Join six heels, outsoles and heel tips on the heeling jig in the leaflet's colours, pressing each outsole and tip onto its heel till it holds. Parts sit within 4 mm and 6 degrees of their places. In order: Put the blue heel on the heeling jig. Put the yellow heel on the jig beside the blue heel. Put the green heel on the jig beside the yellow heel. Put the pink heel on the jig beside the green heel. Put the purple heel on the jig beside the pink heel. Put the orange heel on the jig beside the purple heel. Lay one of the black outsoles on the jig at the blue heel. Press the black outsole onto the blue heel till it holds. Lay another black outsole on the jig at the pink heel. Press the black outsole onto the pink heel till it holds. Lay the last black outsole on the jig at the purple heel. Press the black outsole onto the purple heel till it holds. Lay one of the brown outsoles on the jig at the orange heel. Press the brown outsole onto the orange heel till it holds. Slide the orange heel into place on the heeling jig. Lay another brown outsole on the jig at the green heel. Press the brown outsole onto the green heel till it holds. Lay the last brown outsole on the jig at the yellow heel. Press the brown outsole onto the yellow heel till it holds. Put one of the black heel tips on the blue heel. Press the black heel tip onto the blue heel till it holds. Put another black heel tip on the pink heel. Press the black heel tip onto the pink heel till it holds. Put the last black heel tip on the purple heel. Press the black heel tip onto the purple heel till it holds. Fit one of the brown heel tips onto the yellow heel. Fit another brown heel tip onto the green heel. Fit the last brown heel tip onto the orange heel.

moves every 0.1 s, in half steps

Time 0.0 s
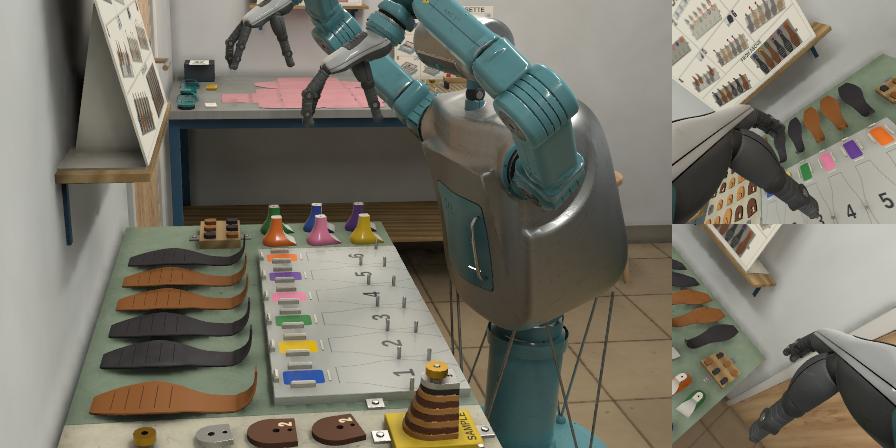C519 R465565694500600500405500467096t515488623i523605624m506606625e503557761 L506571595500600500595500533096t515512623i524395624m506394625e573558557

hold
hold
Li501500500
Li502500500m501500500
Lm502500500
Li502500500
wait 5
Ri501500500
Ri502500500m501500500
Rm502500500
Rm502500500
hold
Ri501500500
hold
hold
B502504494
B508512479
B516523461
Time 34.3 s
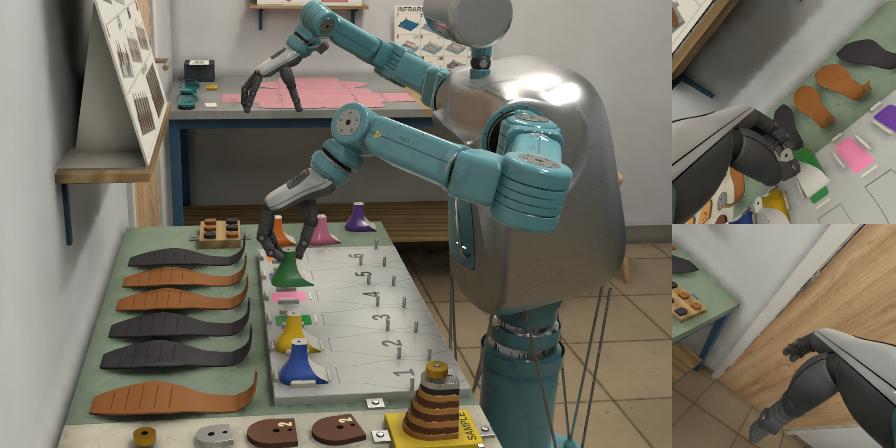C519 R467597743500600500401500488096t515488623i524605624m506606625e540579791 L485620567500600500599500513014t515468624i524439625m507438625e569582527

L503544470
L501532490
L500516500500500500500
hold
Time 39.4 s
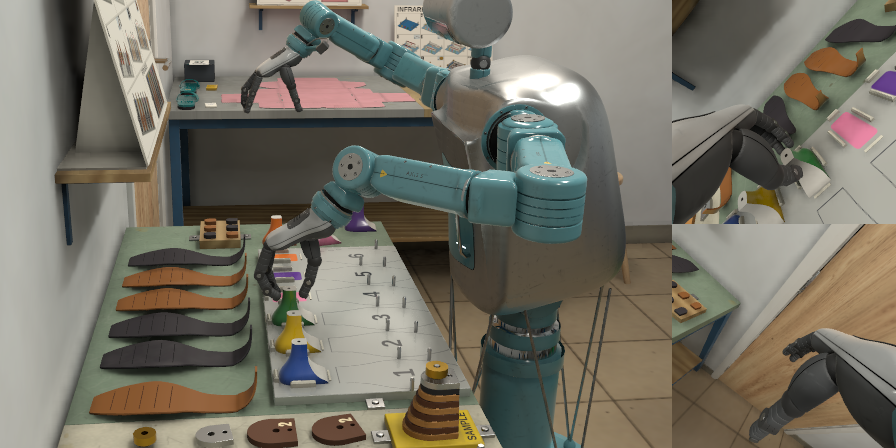C519 R467597743500600500401500488096t515488623i524605624m506606625e540579791 L486633563499600499600501504029t516475624i524431626m506431625e573585526

hold
hold
hold
L500496500
L501480502
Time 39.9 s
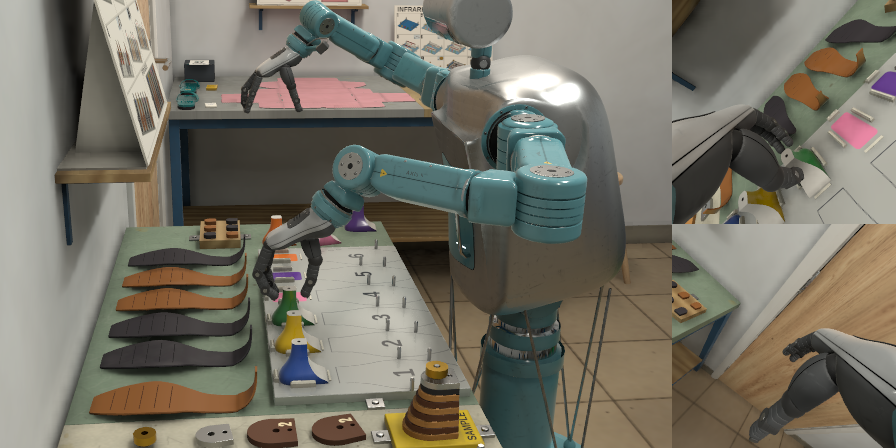C519 R467597743500600500401500488096t515488623i524605624m506606625e540579791 L486632563499600499600501504033t516477624i524429626m506429625e573585526

L501462509t500501500
L503454537500496500500e478482501
L506458570500494500500e459482505
L510474596500492500500
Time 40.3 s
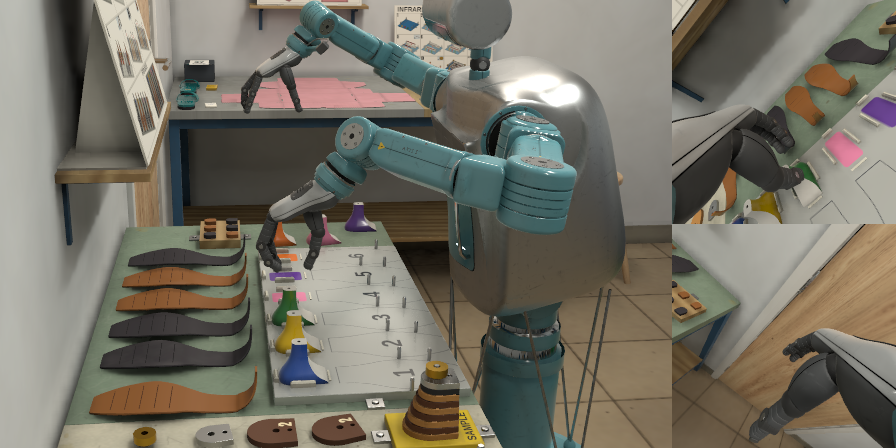C519 R467597743500600500401500488096t515488623i524605624m506606625e540579791 L487623573499600499600501507034t515477624i524429626m506429625e569582527

L513492613501492497500
L512498620499490498500
L512500620500490500500
L512500620502490499500
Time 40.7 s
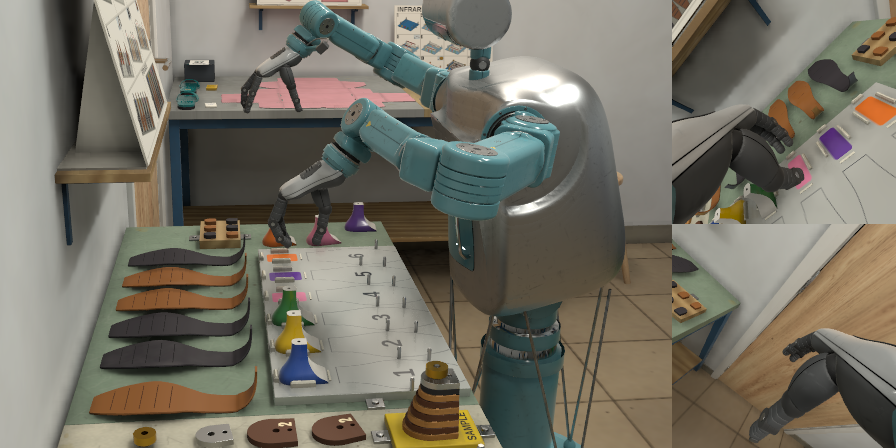C519 R467597743500600500401500488096t515488623i524605624m506606625e540579791 L489623598499600499599501515034t515478624i524429626m506429625e548580534

L512500620502492499500e384482579
L512500620502492499500e389480592
L512500620500490500500e395482605
L512502620500490500500e405476620
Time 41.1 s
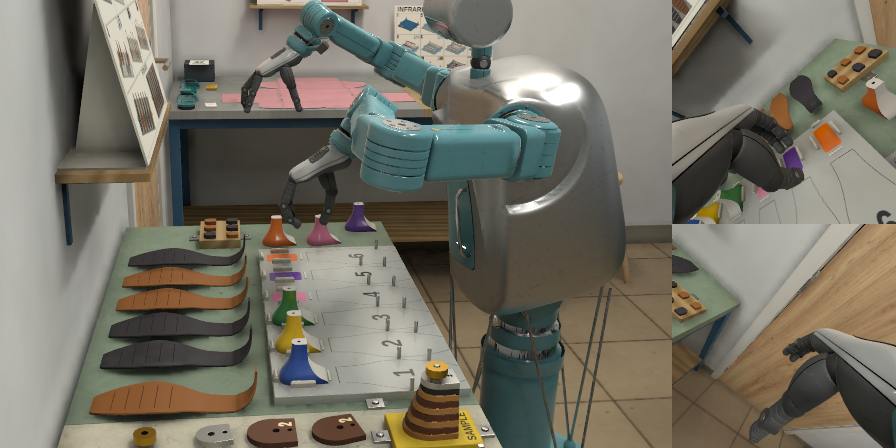C519 R467597743500600500401500488096t515488623i524605624m506606625e540579791 L492623624500600500598500521034t515478624i524429626m506429625e524576553

L512500620502492499500e426458627
L515500621502492499500e446438633
L514500619500490500500e463432639
L512502616500490500500e475458635
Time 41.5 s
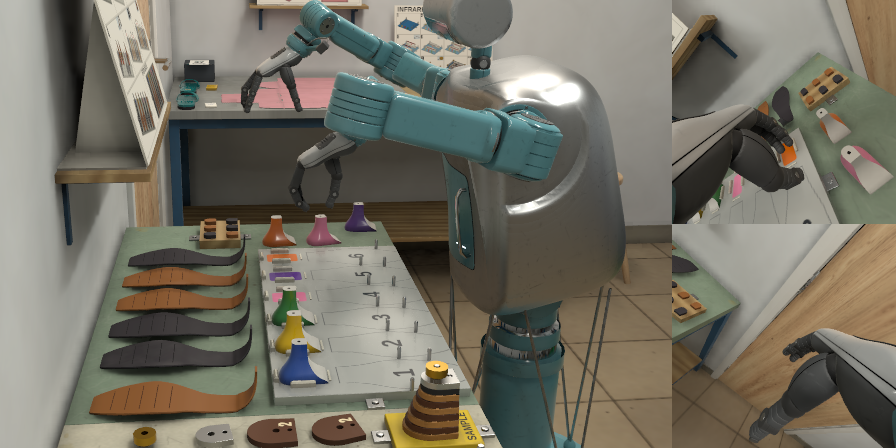C519 R467597743500600500401500488096t515488623i524605624m506606625e540579791 L495623649500600499596500528034t516478624i524429626m506429625e511564581

L511508607502492499500e483490621
L509520576503496501500
L505528541
L502520515
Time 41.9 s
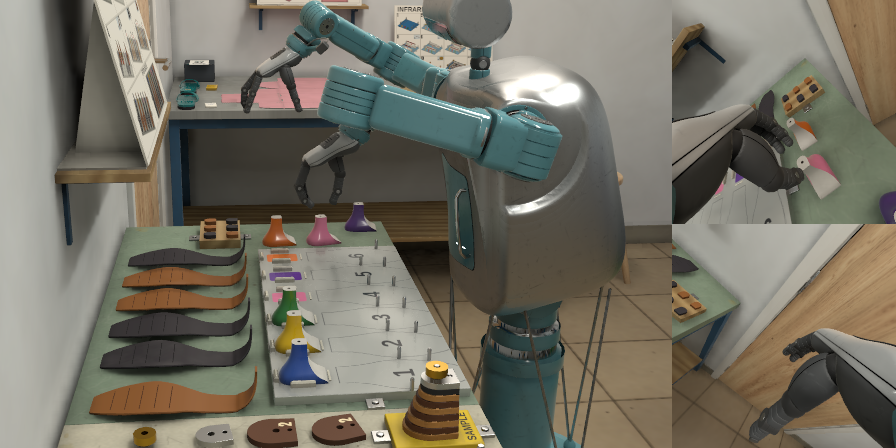C519 R467597743500600500401500488096t515488623i524605624m506606625e540579791 L496628663500600500595500531034t516478624i524429626m506429625e508565600

hold
L500500500500500500500
hold
L500502500
L498510501
L497522499
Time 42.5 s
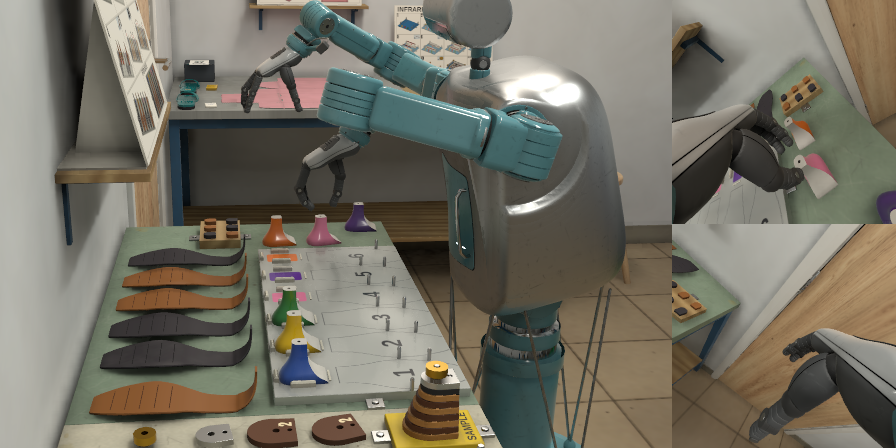C519 R467597743500600500401500488096t515488623i524605624m506606625e540579791 L496629664500600500595500531034t516478624i524429626m506429625e508566601

L497530499
L500534500
L501528502
L500520500
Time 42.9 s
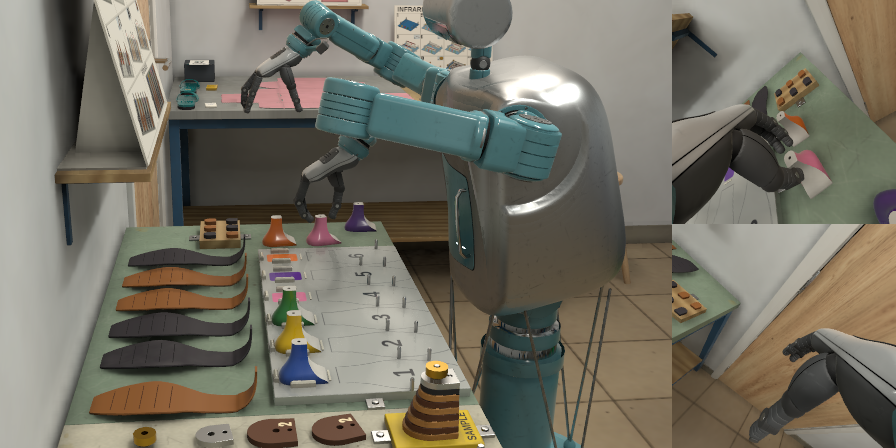C519 R467597743500600500401500488096t515488623i524605624m506606625e540579791 L496635664500600500595500531034t516478624i524429626m506429625e507570602

L500510500
hold
hold
hold
Lt500495500i500506500m500505500
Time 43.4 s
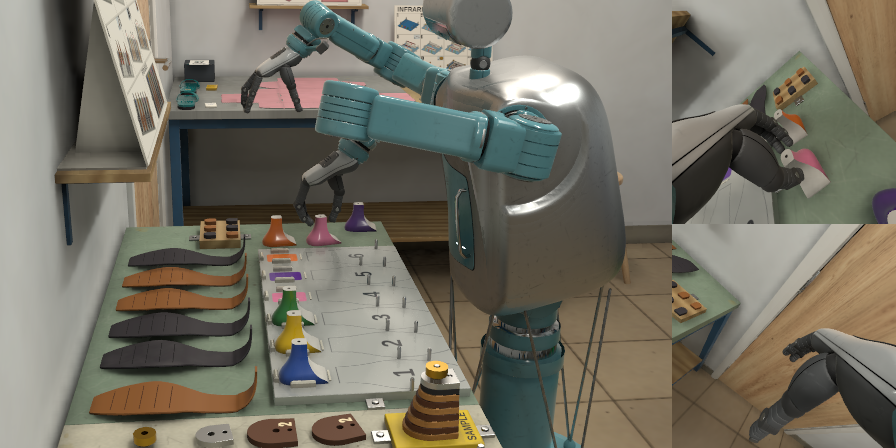C519 R467597743500600500401500488096t515488623i524605624m506606625e540579791 L496636664500600500595500531033t516477624i524429626m506429625e507570602

hold
Li500506500m500505500
Lt499496500i500506500m500505500
Lt499496500i500506500m500505500
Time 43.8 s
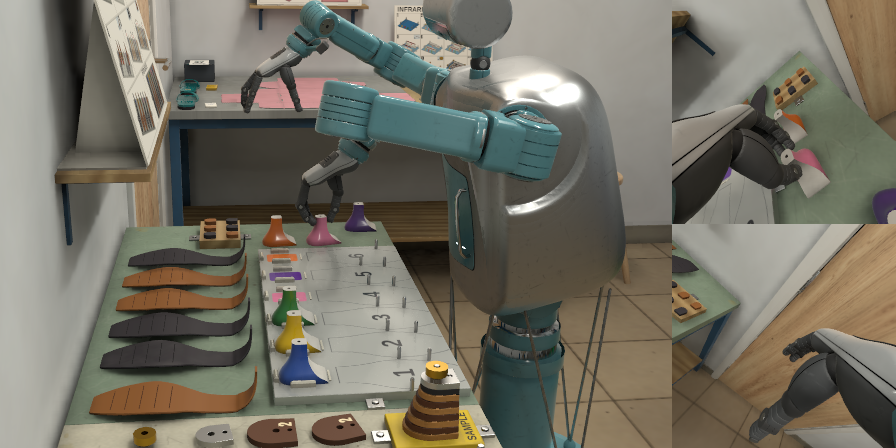C519 R467597743500600500401500488096t515488623i524605624m506606625e540579791 L496636664500600500595500531021t515472624i524437626m506435625e507570602

Lt500496500i500506500m500505500
Lt500496500i500506500m500505500
Lt500501500i500501499m500505500
Lt500498499i499503499m500501499
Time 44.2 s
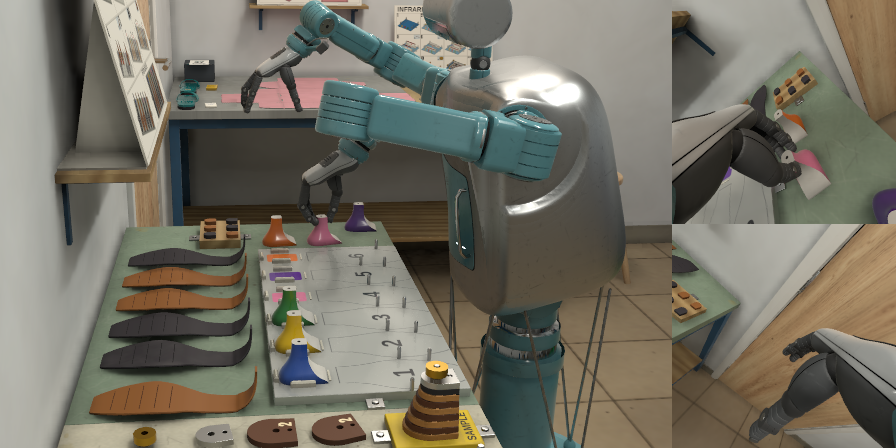C519 R467597743500600500401500488096t515488623i524605624m506606625e540579791 L496636664500600500595500531016t515471625i524441626m506440626e507570602

Lt501493498i499504498m500501498
Lt501490498m500501499
Lm500502499
L500490500i499504499m500503499
